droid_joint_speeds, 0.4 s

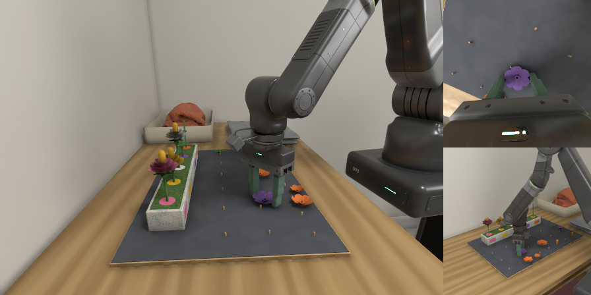R joints -16 44 98 0 38 -14, 508 64 27, 0 0 -100, 51 -86 0, 55. Torso joints 441. Camera 673 522 309, -14 -94 -33, -99 16 -3

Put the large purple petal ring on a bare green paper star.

[0.00, -0.06, -0.01, 0.00, 0.07, 0.00, 0.51, 0.000]
